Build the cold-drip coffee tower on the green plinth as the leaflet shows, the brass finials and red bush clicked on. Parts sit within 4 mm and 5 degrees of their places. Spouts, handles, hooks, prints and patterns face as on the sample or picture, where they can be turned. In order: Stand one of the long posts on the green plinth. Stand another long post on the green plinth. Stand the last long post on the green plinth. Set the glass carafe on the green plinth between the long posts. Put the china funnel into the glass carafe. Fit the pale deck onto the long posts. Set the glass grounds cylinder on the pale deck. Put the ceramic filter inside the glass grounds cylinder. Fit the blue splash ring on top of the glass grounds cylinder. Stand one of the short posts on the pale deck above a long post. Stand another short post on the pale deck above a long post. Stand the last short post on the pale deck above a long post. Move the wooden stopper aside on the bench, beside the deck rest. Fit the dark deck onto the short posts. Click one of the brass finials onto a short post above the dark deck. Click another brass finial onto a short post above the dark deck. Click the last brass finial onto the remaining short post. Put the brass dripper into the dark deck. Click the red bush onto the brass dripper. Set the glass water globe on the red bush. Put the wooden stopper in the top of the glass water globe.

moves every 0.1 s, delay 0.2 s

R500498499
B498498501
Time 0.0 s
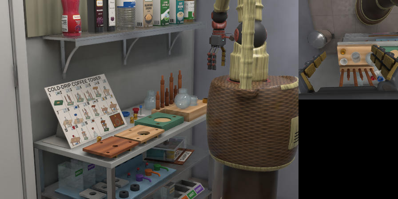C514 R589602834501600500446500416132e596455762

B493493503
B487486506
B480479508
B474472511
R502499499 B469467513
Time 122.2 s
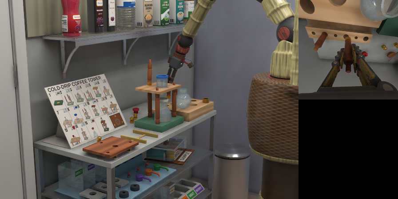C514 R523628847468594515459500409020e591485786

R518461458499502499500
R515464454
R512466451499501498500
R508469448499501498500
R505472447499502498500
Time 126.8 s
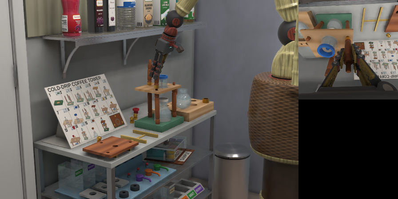C514 R504597764470593521445500417020e594455733

hold
R504495501
hold
hold
R502501500
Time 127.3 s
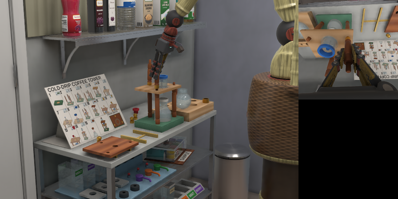C514 R504597764470593520445500417020e595454733

R503506500
R504513499
R504519499
R505524499
R505527500
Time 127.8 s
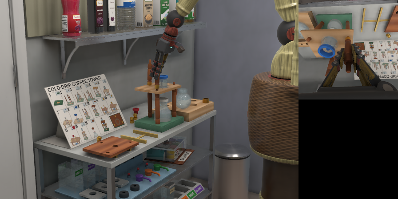C514 R504597764469593521445500417020e595454733

R506523500
R506518500
R506514500
R505509500
R505508500
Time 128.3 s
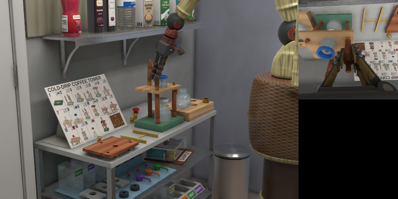C514 R504599764469593521445500417020e593456733

hold
hold
R506503500500500499519
R505499500
R505498500
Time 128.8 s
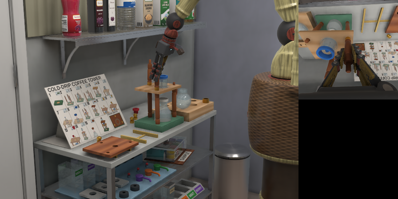C514 R504599764469593521445500417020e593455733

R504498500
hold
hold
hold
hold
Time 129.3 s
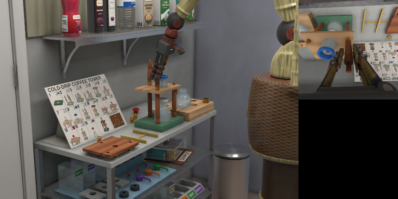C514 R505599764470593521445501417032e594455733

hold
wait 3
R502498500
hold
hold
hold
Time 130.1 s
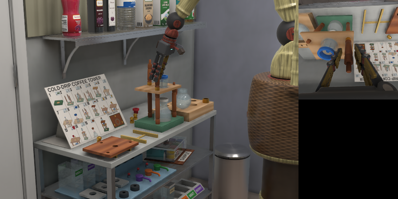C514 R505599763470593521445501417039e594455733

R504492499
R507483497
R511468494
R514457492
R514447490
R513444490
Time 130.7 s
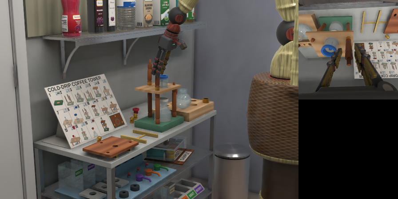C514 R508591762470593521445501417040e599451732

R507445493500499500500
R501452498500498501500
R494468508
R490484521500499501500
R494500537501498501500
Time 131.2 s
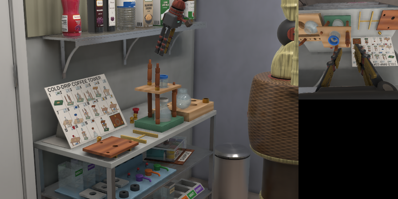C514 R511565759468593521446501416040e617441727

R502508548501498501500
R512513554
R518514555501499501500
R521515554
R522517553
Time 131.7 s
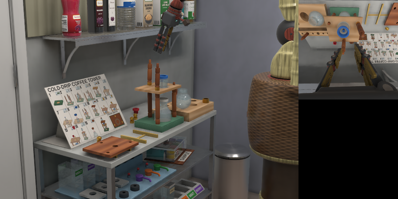C514 R511568780467592520448500414040e615442733

R522519552
R521521552
R520523551
R520526551500501500500
R519529549
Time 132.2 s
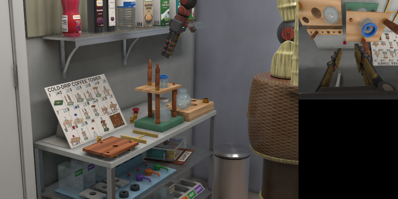C514 R521578806467592520449500414039e612446745

R518531548
R517533546501502499500
R517534544500502499500
R518536542500502499500
R518536542
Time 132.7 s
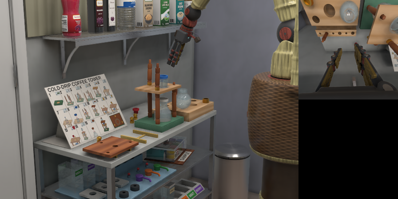C514 R530594831468593520447500415040e607455762

R517537542500501499500
R515538541500502499500
R512540539
R508542537501501499500
R503542533500501499500
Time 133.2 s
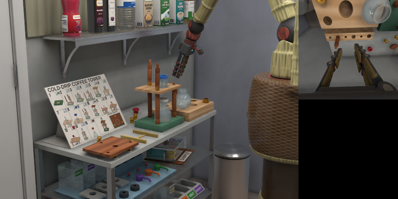C514 R538614853470593519446500416039e604470780

R499539528
R497529519
R496518511
R497506504501500500500
hold
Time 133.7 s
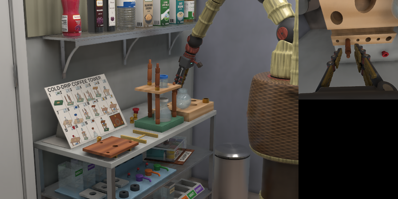C514 R539634868471594518445499417040e600489795

hold
hold
hold
R499498498
R498498497
hold
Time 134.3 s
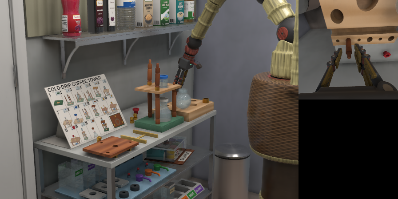C514 R538635869471594519445500417040e599491797

hold
hold
R499505500
R497512502
R494522504
